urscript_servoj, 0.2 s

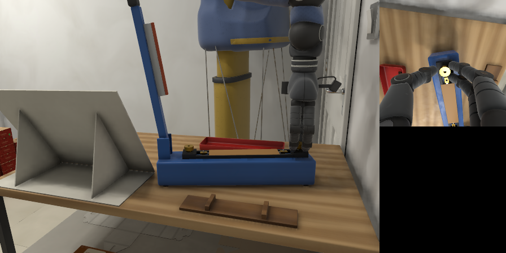R joints -14 82 1 86 -76 -7 155, 496 -852 107, -1 0 -100, 33 -94 0, 25, tips 0 -24 176, 15 23 177, -15 23 178. Torso joints 908. Base. Camera 693 -1597 356, -57 78 -27, 81 58 -4
servoj([-0.2515, 1.4339, 0.0109, 1.5077, -1.3234, -0.1274, 2.7111])
rq_move(214)
set_thumb([0.000, -0.024, 0.176])
set_index([0.015, 0.023, 0.177])
set_middle([-0.015, 0.023, 0.178])
set_torso([0.908])
set_base([0.000, 0.000, 0.0000])

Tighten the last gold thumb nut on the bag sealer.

servoj([-0.2318, 1.4816, -0.0655, 1.5138, -1.2714, -0.0812, 2.3425])
set_thumb([0.000, -0.025, 0.176])
